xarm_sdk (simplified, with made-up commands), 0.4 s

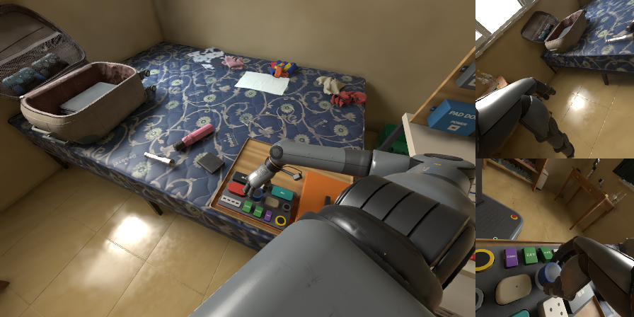R 355 -339 65, 0 0 -100, 27 96 0, 38, tips 17 18 123, 26 73 125, 6 72 124, -14 43 56. L 419 439 334, 0 0 -100, -100 0 0, 96, tips 17 13 122, 29 -106 123, 6 -107 125, -18 -107 121. Base. Head -38 50. Camera 111 -48 722, 51 -40 -77, -62 -79 0
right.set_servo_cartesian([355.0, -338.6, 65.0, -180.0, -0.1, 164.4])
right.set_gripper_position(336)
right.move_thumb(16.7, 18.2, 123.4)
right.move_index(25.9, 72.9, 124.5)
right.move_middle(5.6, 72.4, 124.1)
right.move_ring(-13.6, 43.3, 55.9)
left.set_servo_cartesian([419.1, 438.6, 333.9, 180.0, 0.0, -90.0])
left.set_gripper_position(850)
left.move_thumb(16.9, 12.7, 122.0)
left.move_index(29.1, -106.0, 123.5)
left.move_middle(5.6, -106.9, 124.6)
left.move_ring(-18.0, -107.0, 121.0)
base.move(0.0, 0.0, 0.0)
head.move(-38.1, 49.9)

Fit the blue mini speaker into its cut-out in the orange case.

right.set_servo_cartesian([354.9, -339.5, 63.1, -180.0, 0.0, 164.4])
right.set_gripper_position(205)
right.move_thumb(18.7, 37.1, 119.4)
right.move_index(24.9, 62.3, 122.5)
right.move_middle(5.6, 62.8, 121.3)
right.move_ring(-13.4, 42.5, 56.2)
left.set_servo_cartesian([419.1, 439.0, 333.6, 180.0, 0.0, -90.0])
base.move(0.0, -0.1, 0.0)
head.move(-38.0, 49.9)
